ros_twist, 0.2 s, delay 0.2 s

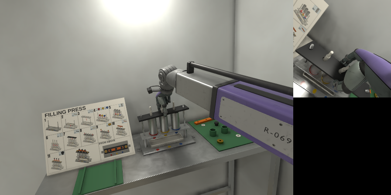R 752 195 1046, -2 -2 -100, 100 7 -2, 51, tips 16 15 122, 24 82 123, 6 81 123, -8 28 64, -17 31 56. Base. Camera 8 356 1366, 95 -12 -29, -16 -98 -14

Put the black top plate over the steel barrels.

twist: {linear: {x: 0.000, y: -0.001, z: -0.008}, angular: {x: 0.00, y: 0.00, z: 0.00}}
gripper: {position: 0.053}
thumb: {thumb_x: 0.002, thumb_y: -0.084, thumb_z: 0.015}
index: {index_x: 0.005, index_y: 0.015, index_z: -0.002}
middle: {middle_x: 0.001, middle_y: 0.076, middle_z: 0.015}
ring: {ring_x: -0.004, ring_y: 0.000, ring_z: 0.007}
little: {little_x: 0.000, little_y: 0.000, little_z: 0.000}
cmd_vel: {linear: {x: 0.000, y: 0.000}, angular: {z: 0.00}}
